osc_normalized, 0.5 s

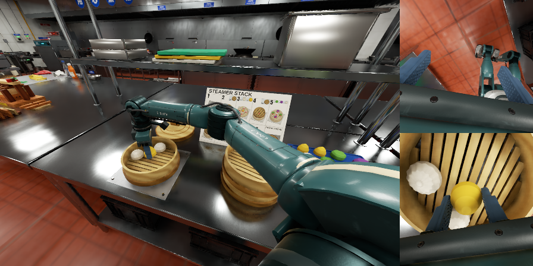R 597 -99 886, 0 0 -100, -94 33 0, 48. L 372 403 1208, 0 0 -100, 0 -100 0, 110. Base. Head -32 34. Camera 105 -47 1283, 70 -44 -56, -53 -85 0

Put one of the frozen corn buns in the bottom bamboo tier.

[0.000, 0.000, -0.184, -0.007, -0.010, 0.013, -0.13, 0.000, 0.000, 0.000, 0.000, 0.000, 0.000, -1.00, 0.000, 0.000, 0.000, 0.000, 0.000]
